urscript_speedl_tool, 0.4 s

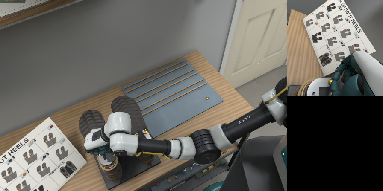R -238 915 405, 0 100 0, -100 0 5, 0, tips 18 38 107, 19 52 108, 6 43 74, -10 40 66, -21 39 60. Base. Camera 1956, -6 81 59, 100 7 0

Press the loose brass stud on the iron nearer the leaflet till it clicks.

speedl(in_tool([0.000, -0.001, 0.034, 0.01, -0.01, 0.00]), a=5)
rq_move(254)
set_thumb([0.003, 0.023, -0.015])
set_index([0.004, -0.023, -0.015])
set_middle([0.000, 0.000, -0.008])
set_ring([0.000, 0.000, -0.008])
set_little([-0.001, 0.000, -0.007])
set_base([0.000, 0.000, 0.000])
